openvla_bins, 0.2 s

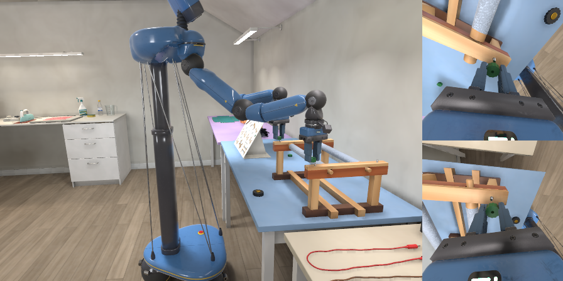R 393 67 1047, 3 97 24, -94 11 -32, 28. L 359 -21 1433, 3 97 24, -94 11 -32, 28. Base. Camera 1371, -3 -97 -23

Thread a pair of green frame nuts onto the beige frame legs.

128 128 128 128 128 128 1 128 128 128 128 128 128 0 128 128 128
